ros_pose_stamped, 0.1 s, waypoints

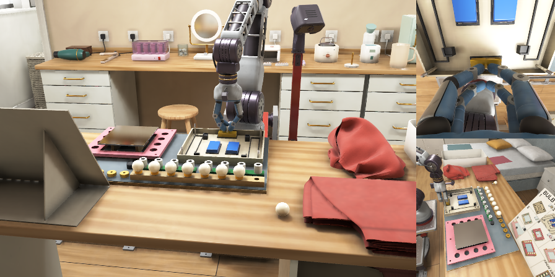R 522 -45 856, -1 0 -100, -1 -100 0, 4, tips 18 -9 147, 18 11 147, -18 7 146, -18 -8 146. Base. Camera 1786 86 1314, -92 -15 -37, -15 99 -2
pose: {position: {x: 0.5220, y: -0.0450, z: 0.8558}, orientation: {x: -1.000, y: 0.004, z: 0.003, w: 0.001}}
gripper: {position: 0.0042}
thumb: {thumb_x: 0.0183, thumb_y: -0.0090, thumb_z: 0.1467}
index: {index_x: 0.0184, index_y: 0.0112, index_z: 0.1467}
middle: {middle_x: -0.0184, middle_y: 0.0069, middle_z: 0.1458}
ring: {ring_x: -0.0184, ring_y: -0.0077, ring_z: 0.1457}
base: {forward: 0.0000, left: 0.0000, turn_left: 0.000}

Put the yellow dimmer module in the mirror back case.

pose: {position: {x: 0.5219, y: -0.0464, z: 0.8658}, orientation: {x: -1.000, y: 0.004, z: 0.003, w: 0.002}}
gripper: {position: 0.0102}
thumb: {thumb_x: 0.0183, thumb_y: -0.0140, thumb_z: 0.1467}
index: {index_x: 0.0184, index_y: 0.0162, index_z: 0.1468}
middle: {middle_x: -0.0184, middle_y: 0.0119, middle_z: 0.1458}
ring: {ring_x: -0.0184, ring_y: -0.0117, ring_z: 0.1457}
base: {forward: -0.0001, left: 0.0001, turn_left: 0.000}
